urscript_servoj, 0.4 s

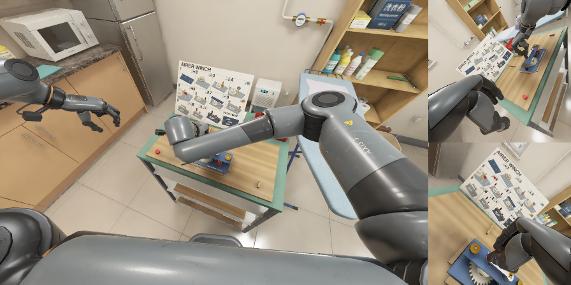R joints 85 21 -93 105 47 -94 120, 502 99 127, 4 -8 -100, 97 -25 6, 12, tips 17 31 123, 24 56 125, 6 63 125, -14 43 56. L joints 77 119 -85 116 132 -49 -47, 463 424 236, 0 1 -100, -70 72 0, 38, tips 16 -20 124, 26 -74 125, 6 -74 124, -13 -40 67. Torso joints 725. Camera 125 6 612, 61 5 -79, 8 -100 0
servoj([1.4857, 0.3716, -1.6251, 1.8363, 0.8240, -1.6447, 2.0899]) # right
rq_move(223) # right
set_thumb([0.017, 0.031, 0.123]) # right
set_index([0.024, 0.056, 0.125]) # right
set_middle([0.006, 0.063, 0.125]) # right
set_ring([-0.014, 0.043, 0.056]) # right
servoj([1.3435, 2.0805, -1.4784, 2.0261, 2.3076, -0.8607, -0.8121]) # left
rq_move(155) # left
set_thumb([0.016, -0.020, 0.124]) # left
set_index([0.026, -0.074, 0.125]) # left
set_middle([0.006, -0.074, 0.124]) # left
set_ring([-0.013, -0.040, 0.067]) # left
set_torso([0.725])

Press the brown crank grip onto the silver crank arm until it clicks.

servoj([1.4856, 0.3698, -1.6247, 1.8359, 0.8260, -1.6466, 2.0900]) # right
rq_move(220) # right
set_thumb([0.017, 0.029, 0.123]) # right
set_index([0.024, 0.057, 0.125]) # right
set_middle([0.006, 0.064, 0.125]) # right
rq_move(161) # left
set_thumb([0.016, -0.021, 0.124]) # left
set_index([0.026, -0.072, 0.124]) # left
set_middle([0.006, -0.073, 0.125]) # left
set_ring([-0.013, -0.040, 0.066]) # left
